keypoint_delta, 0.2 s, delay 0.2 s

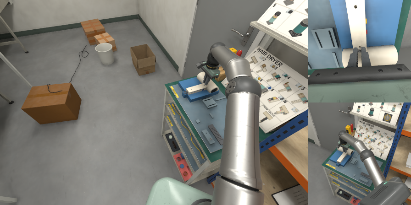R 327 633 669, 0 100 0, -35 0 94, 8. Camera 1545, 0 78 62, 100 0 0

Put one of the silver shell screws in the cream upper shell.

R500503500498500505501500496
